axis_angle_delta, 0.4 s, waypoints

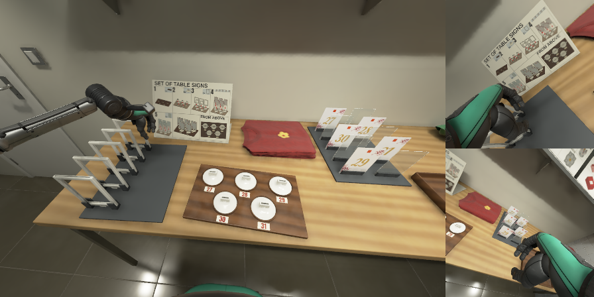R 239 -471 454, 1 0 -100, 98 -21 1, 22, tips 15 28 124, 24 65 125, 6 65 125, -10 40 66, -21 39 59. L 568 332 191, 4 6 -100, -100 1 -4, 26, tips 15 -26 124, 24 -68 126, 7 -67 125, -10 -40 66, -22 -39 59. Base. Head 4 41. Camera 98 6 567, 73 6 -68, 8 -100 0

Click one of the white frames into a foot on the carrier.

right position: 0.0 0.0 0.0; gripper: 2.2; thumb: 0.0 0.0 0.0; index: 0.0 0.0 0.0; middle: 0.0 0.0 0.0; ring: 0.0 0.0 0.0; little: 0.1 0.0 -0.1
left position: 7.5 13.8 3.4; rotation: -0.82 -0.27 0.51 4.0; gripper: 2.6; thumb: 0.0 0.0 0.0; index: 0.0 0.0 0.0; middle: 0.0 0.0 0.0; ring: 0.0 0.0 0.0; little: 0.0 0.0 0.0
base: 0.0 0.0 0.0
